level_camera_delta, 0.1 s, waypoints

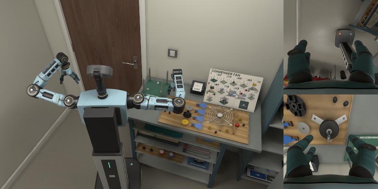R 238 1306 1391, 1 100 4, -94 0 33, 86, tips 18 -51 131, 19 51 131, -19 51 131, -19 -51 131. L -616 1143 1391, 0 100 0, 100 0 -2, 112, tips 19 66 131, 19 -66 131, -19 -66 131, -19 66 131. Base. Camera 1457, -2 69 73, 100 4 0

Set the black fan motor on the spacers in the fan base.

R504539490495500501501t500500500i500500501m500500500r500499500 L500500501500500500500r500500500 B500500500
